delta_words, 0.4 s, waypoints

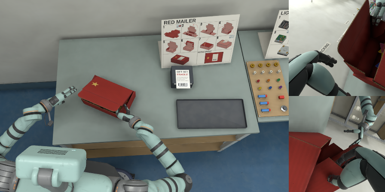R -107 1278 439, -11 38 92, -98 -20 -4, 4, tips 12 29 104, 17 52 103, 3 38 105. L -376 1233 476, 32 79 52, -68 57 -46, 81, tips 13 11 103, 18 -89 104, 3 -90 105. Base. Camera 1395, 1 93 36, 100 -1 0

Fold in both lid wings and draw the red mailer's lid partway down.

R right 0 tipaway 0 close 4t501511497i500501500m503485489 L left 5 up 10 away 33 tipnear 34 ccw 14 tipright 7t500500500i500499500m500500500 B500500500
